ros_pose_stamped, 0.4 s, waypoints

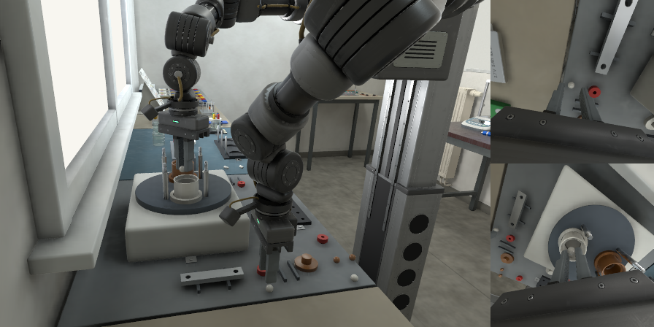R 528 72 185, 0 0 -100, 73 -68 0, 13. L 383 307 51, 0 0 -100, 3 -100 0, 29. Base. Camera 554 829 454, -21 -92 -33, -98 21 4
right_pose: {position: {x: 0.5276, y: 0.0722, z: 0.1850}, orientation: {x: -0.917, y: -0.399, z: -0.001, w: 0.001}}
right_gripper: {position: 0.0134}
left_pose: {position: {x: 0.3829, y: 0.3073, z: 0.0509}, orientation: {x: -1.000, y: -0.016, z: 0.002, w: 0.001}}
left_gripper: {position: 0.0293}
base: {forward: 0.0000, left: 0.0000, turn_left: 0.000}

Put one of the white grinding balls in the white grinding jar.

right_pose: {position: {x: 0.5266, y: 0.0717, z: 0.1584}, orientation: {x: -0.917, y: -0.399, z: 0.000, w: 0.001}}
right_gripper: {position: 0.0091}
left_pose: {position: {x: 0.3847, y: 0.3089, z: 0.0223}, orientation: {x: -1.000, y: -0.016, z: 0.002, w: 0.001}}
base: {forward: 0.0002, left: 0.0000, turn_left: 0.000}
